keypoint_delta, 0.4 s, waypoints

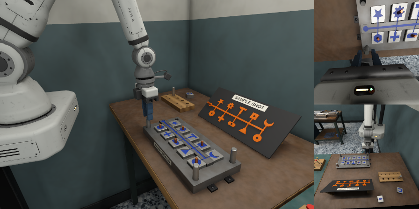R -49 316 631, 0 100 0, 45 0 -89, 29. Base. Camera 400, -2 40 92, 100 4 0

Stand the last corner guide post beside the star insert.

R512469535 B500500500
